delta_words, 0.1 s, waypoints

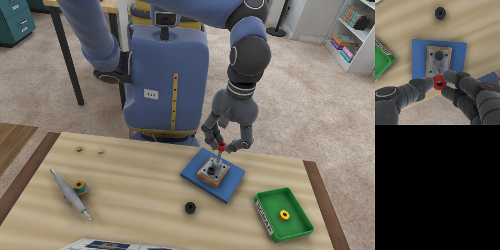R 139 474 428, -1 100 1, -84 -1 54, 13, tips 0 -18 175, 15 18 178, -15 17 178. Camera 625, 6 69 72, 100 -8 0

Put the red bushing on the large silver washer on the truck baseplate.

R down 6 near 3 tipaway 0 close 13t500509497i500493498m500493498
